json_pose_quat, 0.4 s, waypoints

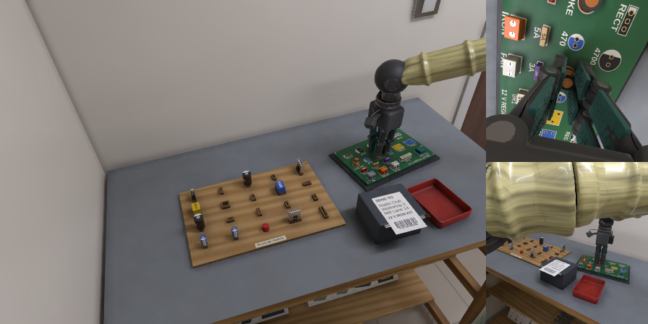R 659 -463 50, 0 -1 -100, 98 -22 0, 13. Base. Camera 170 311 766, 65 -40 -65, -59 -80 -9
{"arm": {"position": [0.659, -0.463, 0.050], "rotation": [0.003, 0.780, 0.625, -0.002], "gripper": 0.013}, "base": [0.000, 0.000, 0.000]}

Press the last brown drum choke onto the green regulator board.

{"arm": {"position": [0.659, -0.464, 0.041], "rotation": [0.001, 0.780, 0.626, -0.003], "gripper": 0.007}}
